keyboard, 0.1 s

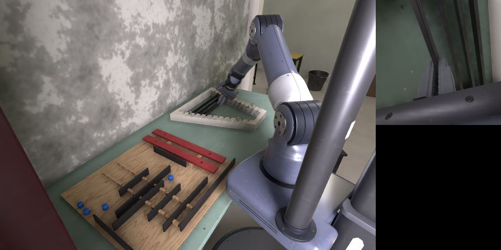R 171 553 1126, -33 90 27, -74 -43 52, 5. Base. Camera 615, -1 53 85, 100 3 0

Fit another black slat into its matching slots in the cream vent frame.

> a1 f3 w1 x5
